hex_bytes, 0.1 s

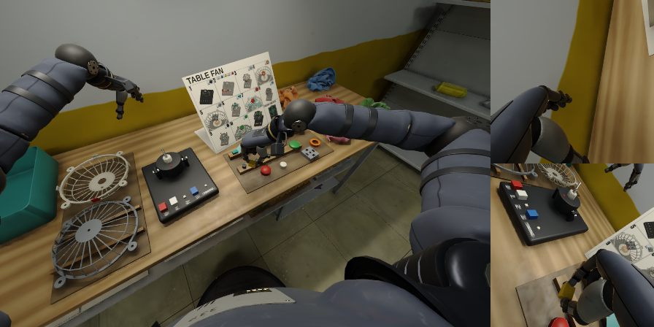R 25 416 351, 1 100 0, -92 1 40, 9, tips 15 30 124, 15 63 125, 7 45 63, -10 42 56, -22 42 51. L -428 336 549, -33 94 7, -22 0 -98, 96, tips 15 12 123, 21 -106 124, 4 -106 125, -13 -107 122, -28 -104 102. Camera 511, 0 77 64, 100 0 0

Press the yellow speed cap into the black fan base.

9028C67F77FB8058BAFFF800800800800800800800800800800800800800800800800800800800800800000800800800800800800800800800800800800800800800
